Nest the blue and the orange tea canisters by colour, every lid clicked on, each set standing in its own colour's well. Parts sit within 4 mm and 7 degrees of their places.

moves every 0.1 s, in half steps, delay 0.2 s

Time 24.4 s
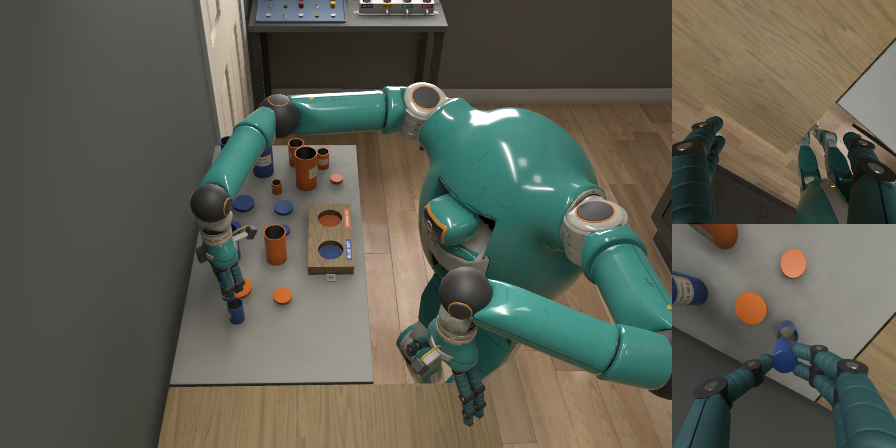C545 R444745451500600500562500421018t500481645i512517646m488516646e468688522 L548720382500600499438501579126t500575645i512426647m488426647e619675365

hold
hold
R505510502499500498500
R510516506496500497500
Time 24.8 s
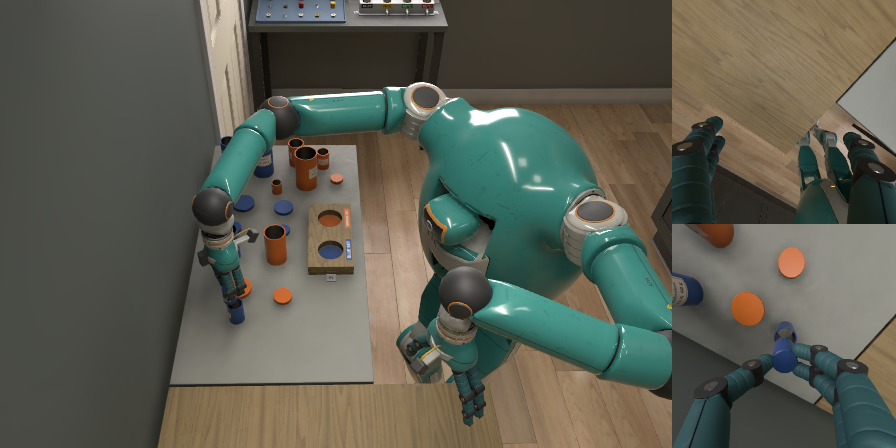C545 R444746451500600500562500421018t500481645i512517646m488516646e468689522 L548720382500600499438501579126t500575645i512426647m488426647e619675365

R510518506
R506516503499500498500
R503518501
R500516500
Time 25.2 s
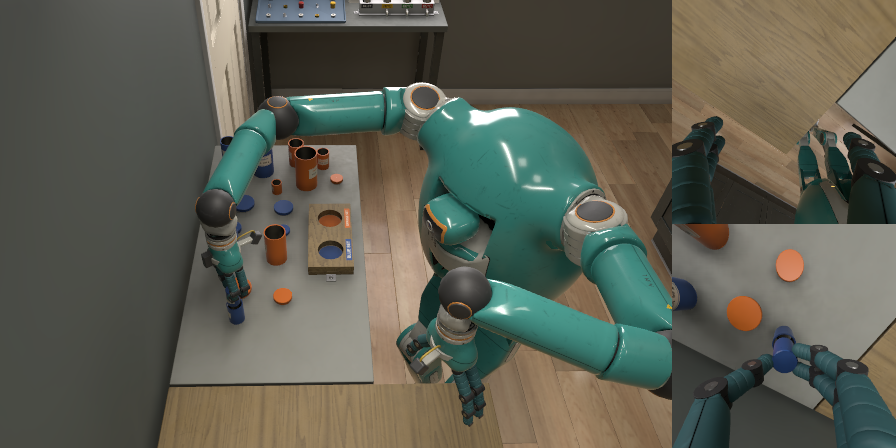C545 R446749452501600498562498421018t500481645i512517646m488516646e468690524 L548720382500600499438501579126t500575645i512426647m488426647e619675365

R499516498
R502518499
R502524499
R500526500
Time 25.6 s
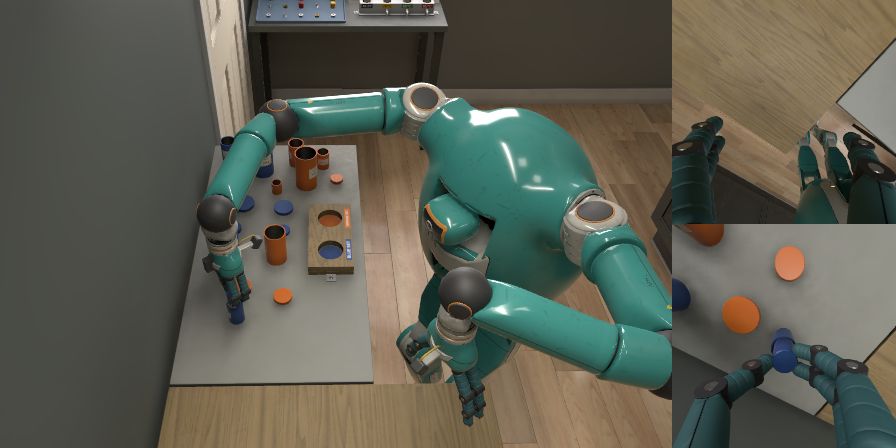C545 R446753451502600498562498421018t500481645i512517646m488516646e468692524 L548720382500600499438501579126t500575645i512426647m488426647e619675365

R500522500
R500512500
R500506500
R500506500e500496500
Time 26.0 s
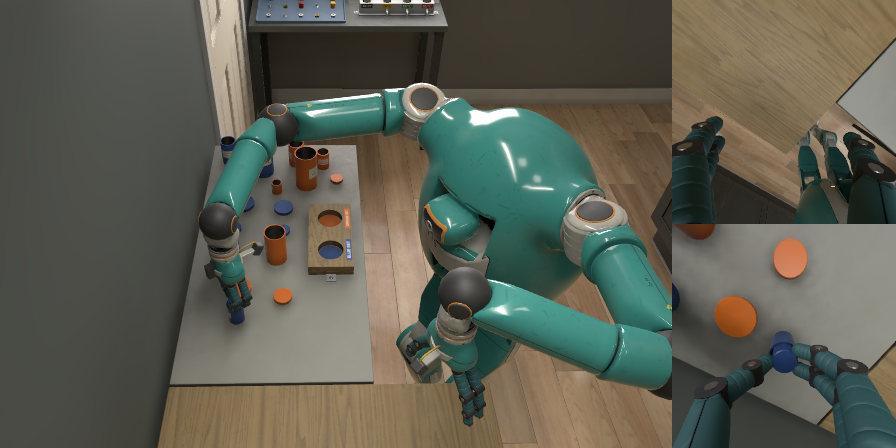C545 R446758451502600498562498421018t500481645i512517646m488516646e468695524 L548720382500600499438501579126t500575645i512426647m488426647e619675365

hold
hold
Rt500510497i500492497m500493498
Rt500503499i500497499m500497499
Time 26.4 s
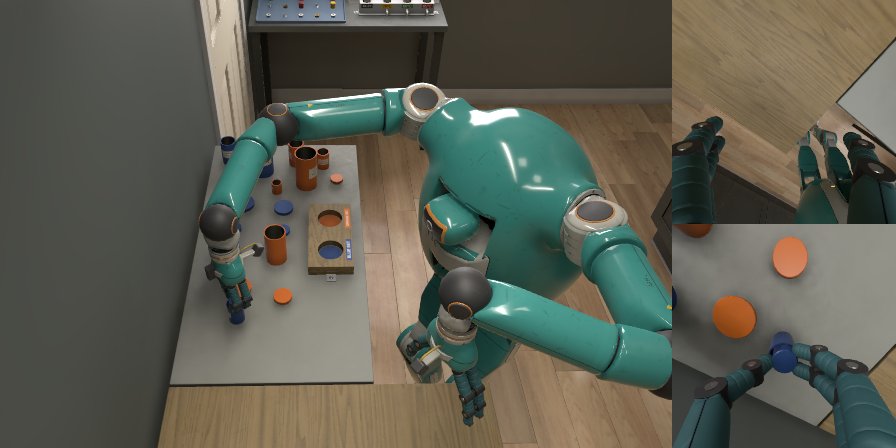C545 R447758451502600498562497421018t500481645i512517646m488516646e468694523 L548720382500600499438501579126t500575645i512426647m488426647e619675365

Rt500499500i500501500m500501500
Rt500498500i500502500m500502500
Rt500497500i500504500m500504500
Rt500496500i500504500m500505501
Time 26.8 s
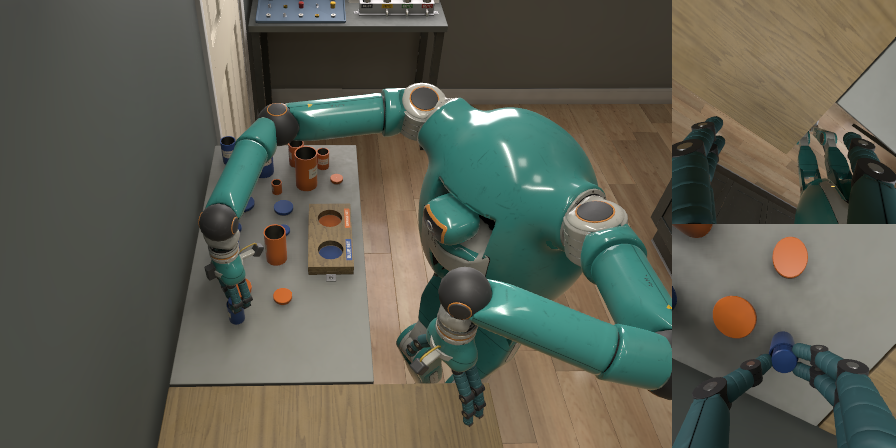C545 R446758451502600498562497421021t500479645i512518647m488517646e468694523 L548720382500600499438501579126t500575645i512426647m488426647e619676365

Rt500495500i500506500m500508501
Rt500497500m500509501
Rt500499500m500509501
Rm500507501
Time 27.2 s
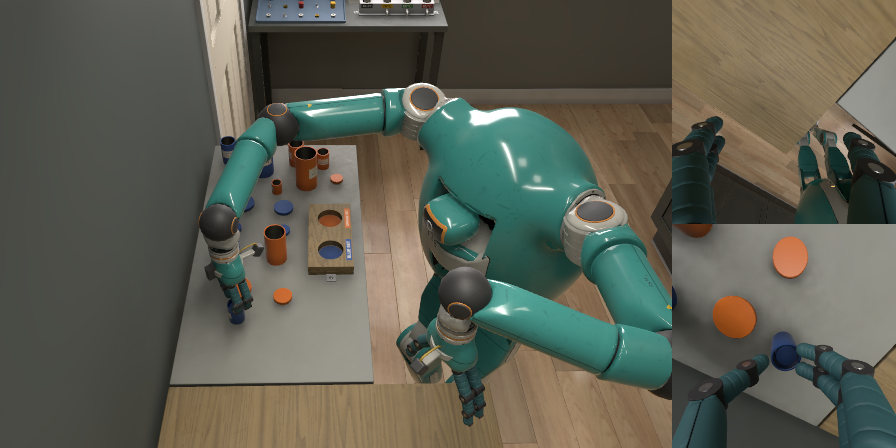C545 R446758451502600498562497421030t500474645i512523647m488521646e468694524 L548720382500600499438501579126t500575645i512426647m488426647e619676365

Rm500504501
Rm500499500
Rm500497500
hold
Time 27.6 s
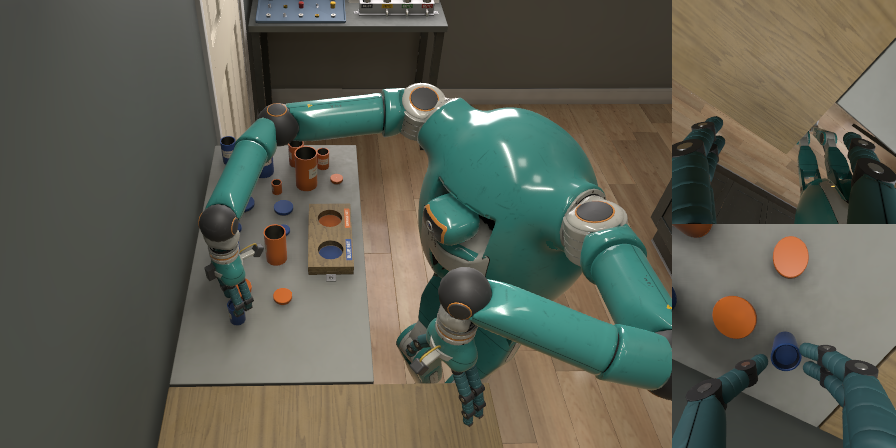C545 R446759451502600498562498421035t500474645i512525647m488528647e468694523 L548720382500600499438501579126t500575645i512426647m488426647e619676365

hold
R503484510t500491500i500509500m500507500
R506468524i500510500m500508500
R514458547500498500500t500492500
R521456568500496500500i500504500
R527456583500496500500
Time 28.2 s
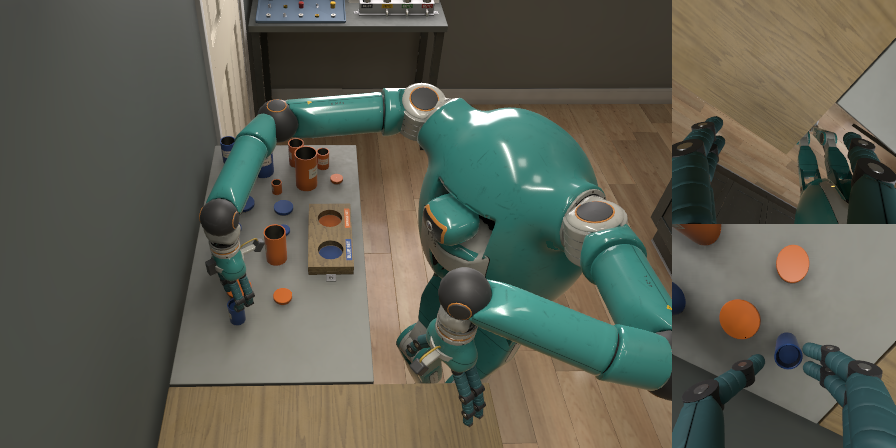C545 R447755454501600498562498421045t500468646i512530647m488530647e467692526 L548720382500600500438501579126t500575645i512426647m488426647e619675365

R530458593
R530462598502496499500e514464597
R531468599
R531474599502496499500
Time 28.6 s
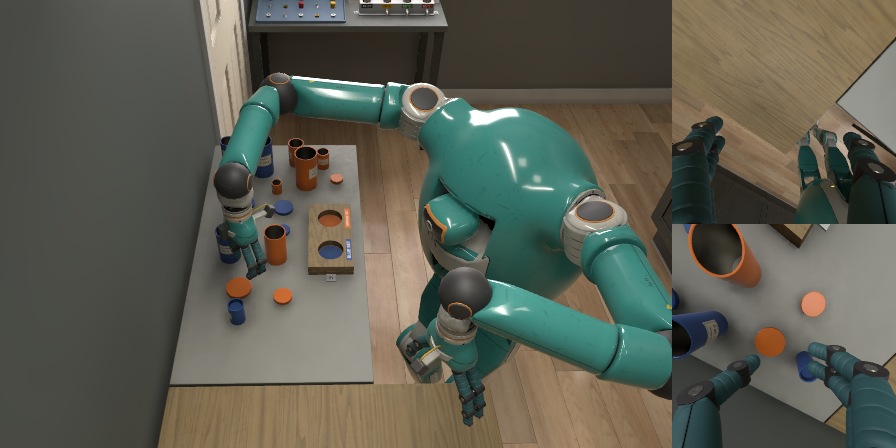C545 R452746471501600498564498423052t500465645i512534647m488534647e467686545 L548720382500600500438500579126t500575645i512426647m488426647e619676365

R532480601502496499500
R533488603502496499500
R531496604502496499500
R530514598502496499500
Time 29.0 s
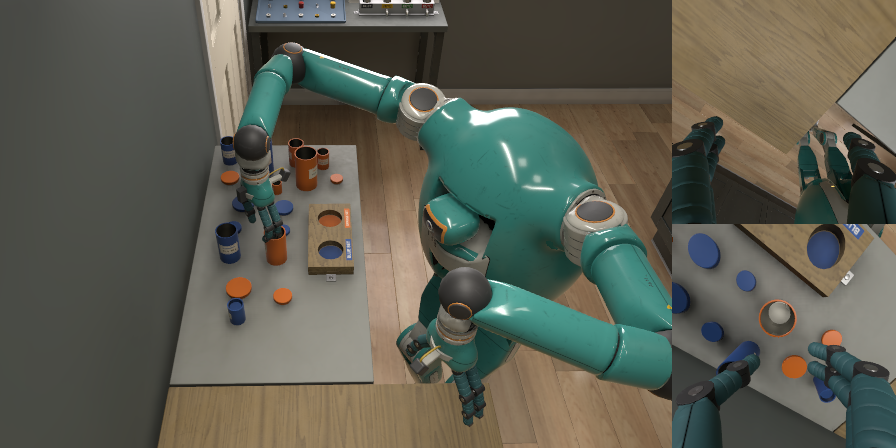C545 R459740493500600498566499425052t500465645i512534647m488534647e473679567 L548720382500600500438500579126t500575645i512426647m488426647e619676365

R528536590
R521566564502498499500
R511588533
R504588512
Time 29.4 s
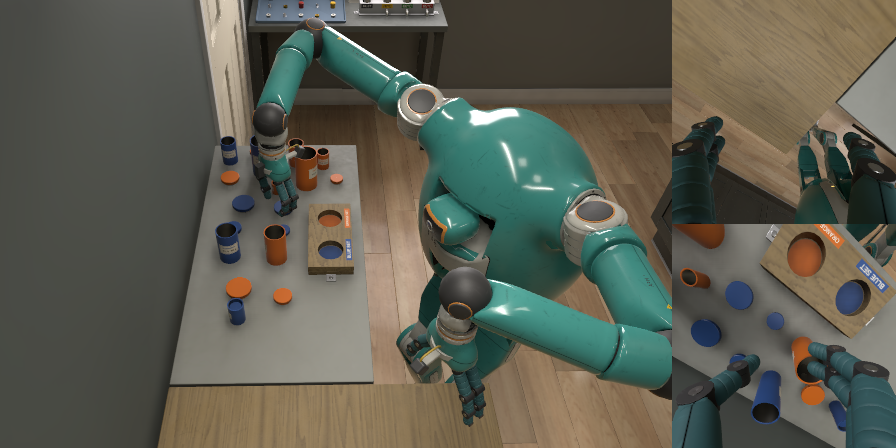C545 R466743514500600499568500427052t500465645i512534647m488534647e486674586 L548720382500600500438500579126t500575645i512426647m488426647e619676365

R501576502
R500554500
R501534502
R500516500
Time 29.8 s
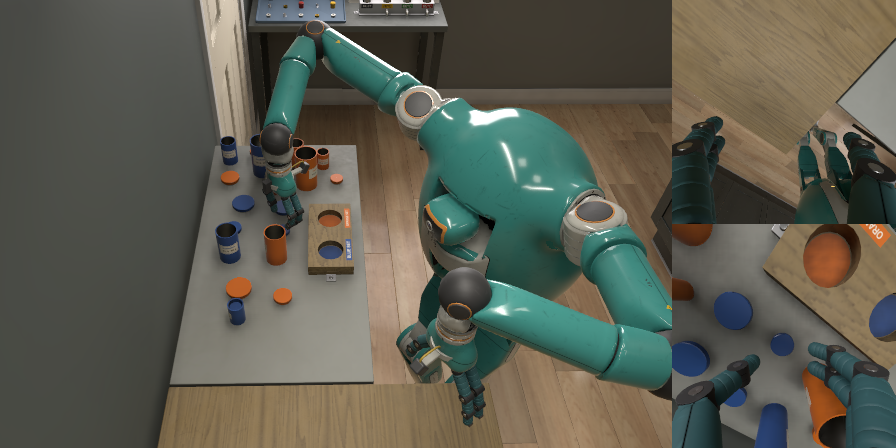C545 R467761519500600500568500427052t500465645i512534647m488534647e485678587 L548720382500600500438501579126t500575645i512426647m488426647e619676365

R499508498
hold
hold
hold
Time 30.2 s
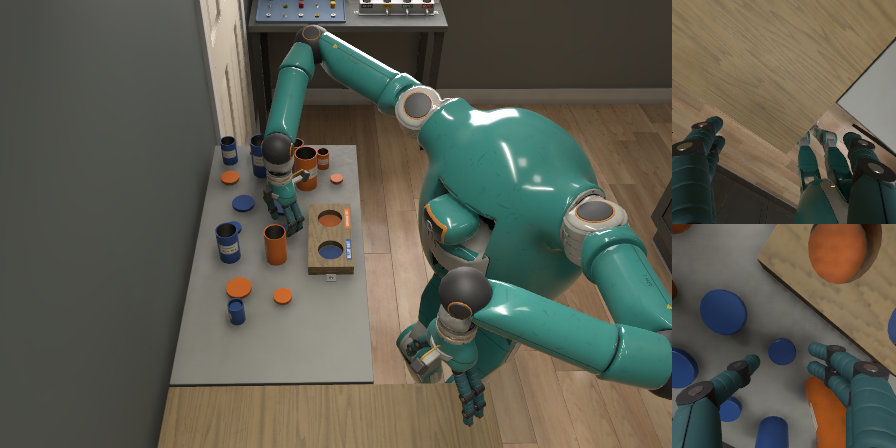C545 R467766519500600500568500427052t500465645i512534647m488534647e484680586 L548720382500600499438501579126t500575645i512426647m488426647e619675365

R498514501t500505500i500495500m500495500
R496528502
R496528502t500505500i500495500m500495500
R496518502t500505500i500495500m500494500e495502491
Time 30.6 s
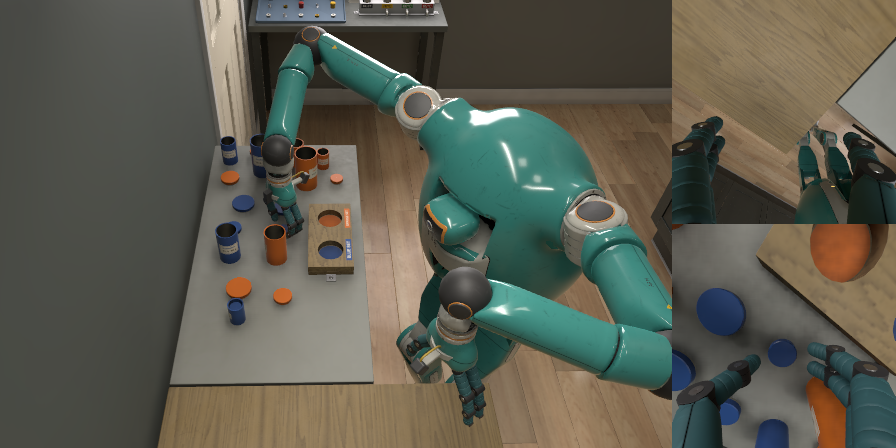C545 R467768519500600500568500427048t500467646i512532647m488532647e484680586 L548720382500600499438501579126t500575645i512426647m488426647e619675365

R500510500t500505500i500495500m500494500
Rt500505500i500495500m500494500
R501506502t500505500i500495500m500494500
Rt500505500i500495500m500494500
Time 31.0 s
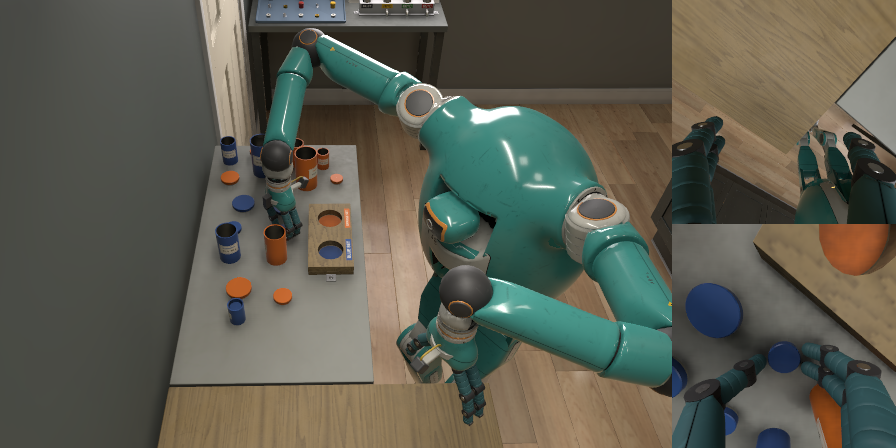C545 R466771519500600500568500427036t500473646i512527647m488525647e483681585 L548719382500600499438500579126t500575645i512426647m488426647e619674366

Rt500505500i500495500m500494500
Rt500501500i500499500m500498500
Rt500514495i500490497m500489496
Rt500527487i500480492m500479491
R500498500t500536481i500472488m500472487
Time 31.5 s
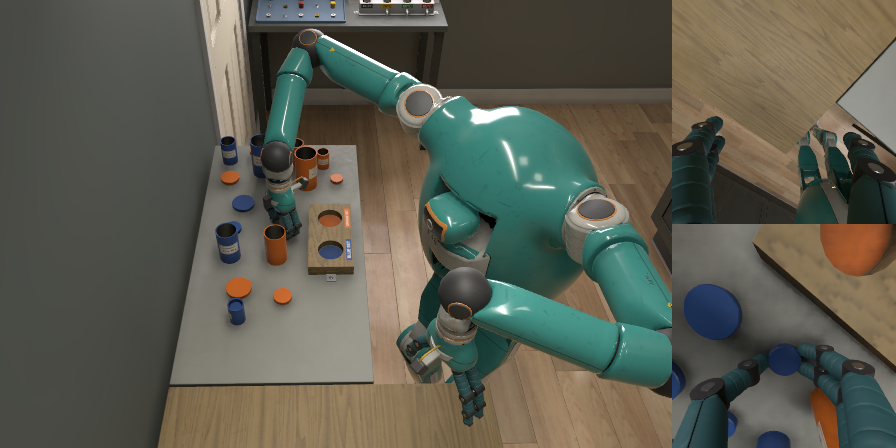C545 R466772519500600500568500427030t500475646i512523647m488522648e483682585 L548720382500600500438501579126t500575645i512426647m488426647e619675366

R500482500t500534482
R500460500m500472488
R500434500i500472488
R500416496
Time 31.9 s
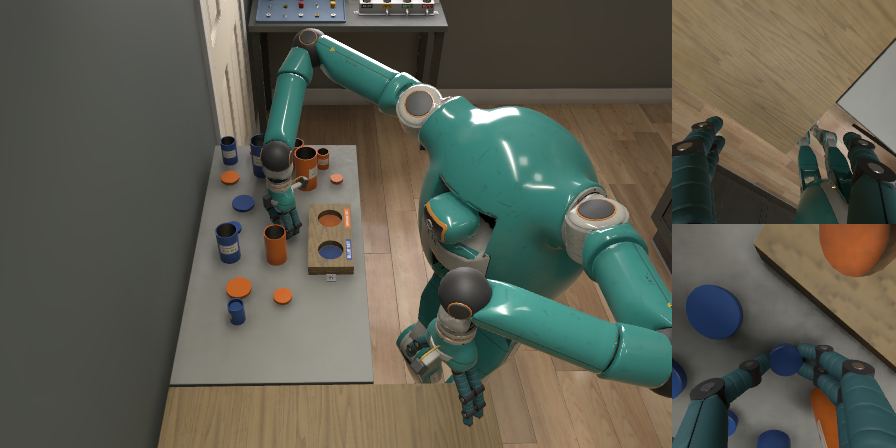C545 R466770519500600500568500427025t500478645i512522646m488520646e483681585 L548720382500600499438501579126t500575645i512426647m488426647e619675366

R494408480
R488410461
R479428436
R471452416
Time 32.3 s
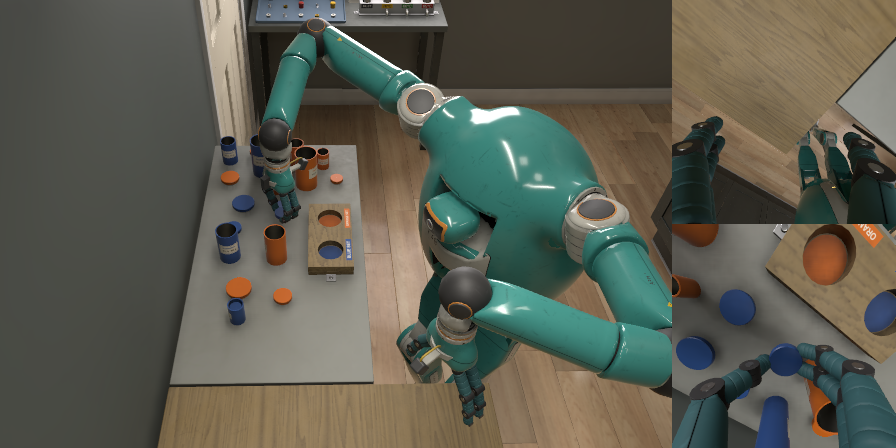C545 R466753518500600500568500427025t500479644i512522646m488520646e486675587 L548720382500600499438501579126t500575645i512426647m488426647e619675366

R468474402
R467488397e448522403
R467500400501500502500e456520401
R467510400e464522399
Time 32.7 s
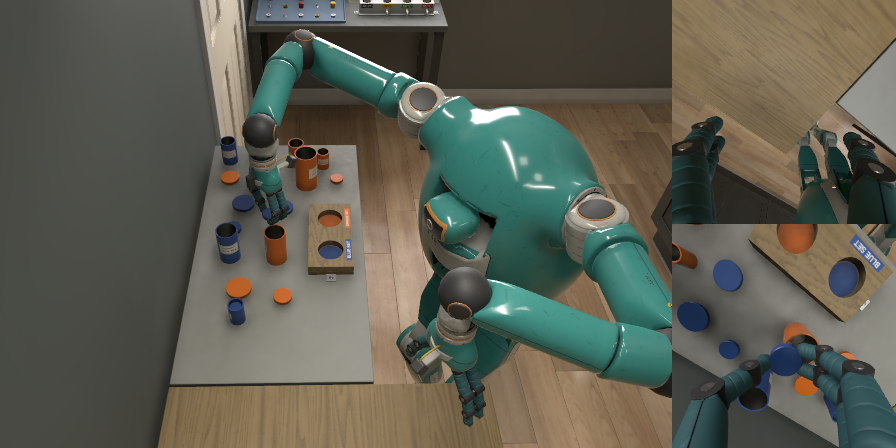C545 R460741500501600500568499427025t500479644i512522646m488520646e476679573 L548720382500600499438501579126t500575645i512426647m488426647e619675366

R468514399
R468522399
R468528402
R468532406
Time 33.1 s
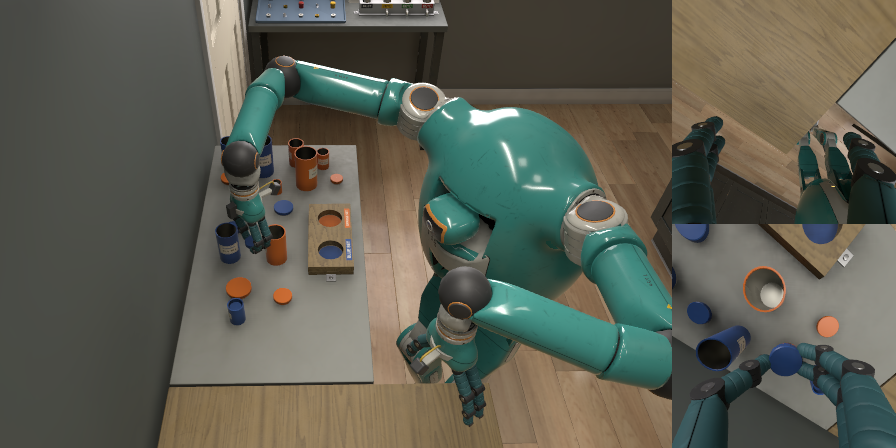C545 R453743478500600500568500427025t500479644i512522646m488520646e468684551 L548720382500600499438501579126t500575645i512426647m488426647e619675365

R473534417
R477532433
R485526456
R490522473
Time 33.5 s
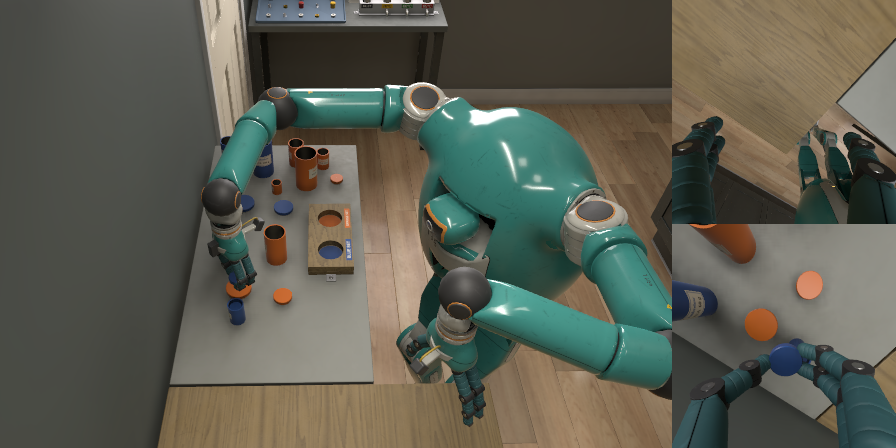C545 R447749458501600501568500427025t500479644i512522646m488520646e467690529 L548720382500600499438501579126t500575645i512426647m488426647e619675365

R495514487
R497508495
R500504500
hold
